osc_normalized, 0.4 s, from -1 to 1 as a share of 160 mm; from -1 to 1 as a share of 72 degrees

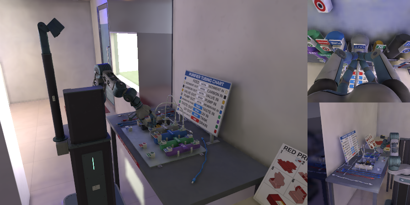R -195 -412 115, -5 -54 -84, 74 -59 33, 13, tips 0 -15 157, 14 0 156, 0 16 157, -17 0 157. Base. Camera -1463 129 728, 87 -38 -32, -41 -91 -2

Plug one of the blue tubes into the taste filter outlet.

[0.012, 0.120, 0.214, 0.000, -0.003, -0.007, 0.72, 0.000, -0.008, -0.001, 0.015, 0.000, 0.003, 0.000, 0.012, 0.001, -0.011, 0.000, 0.002, 0.000, 0.000, 0.000]
